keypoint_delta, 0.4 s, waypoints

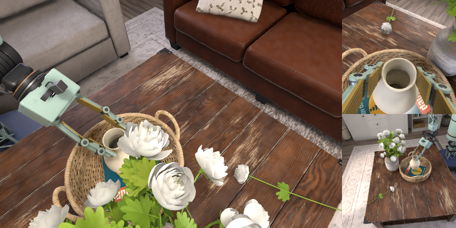R -190 516 262, 67 71 -23, -33 1 -94, 73. Base. Camera 780, -3 83 56, 100 4 0

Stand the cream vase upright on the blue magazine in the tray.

R499550501496499481506499515
